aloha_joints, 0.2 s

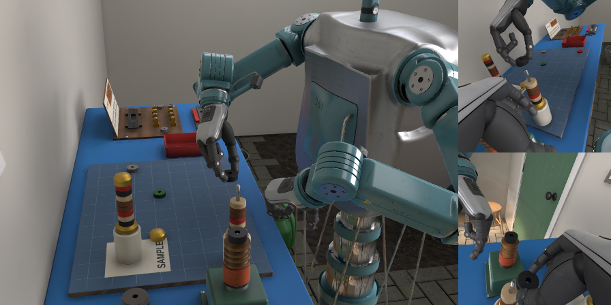R joints 66 6 -56 98 55 -78 47, 438 121 231, -25 34 -91, 81 59 -1, 16, tips 15 25 124, 16 67 125, 6 45 63. L joints 26 60 -11 113 102 -84 -13, 366 261 187, -34 -25 -91, -59 81 0, 34, tips 15 -12 124, 15 -80 126, 7 -43 74. Torso joints 355. Base. Camera 784 953 696, -35 -84 -42, -93 38 1
[0.450, 1.043, -0.191, 1.970, 1.786, -1.470, -0.234, 0.36, 0.015, -0.012, 0.124, 0.015, -0.080, 0.126, 0.007, -0.043, 0.074, 1.157, 0.110, -0.981, 1.719, 0.956, -1.356, 0.813, 0.16, 0.015, 0.025, 0.124, 0.016, 0.067, 0.125, 0.006, 0.045, 0.063, 0.355, 0.000, 0.000, 0.000]

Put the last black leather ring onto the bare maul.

[0.449, 1.044, -0.191, 1.970, 1.787, -1.470, -0.234, 0.36, 0.015, -0.012, 0.124, 0.015, -0.082, 0.126, 0.007, -0.043, 0.075, 1.154, 0.111, -0.981, 1.722, 0.952, -1.354, 0.816, 0.00, 0.016, 0.041, 0.120, 0.018, 0.051, 0.121, 0.006, 0.044, 0.063, 0.355, 0.000, 0.000, 0.000]
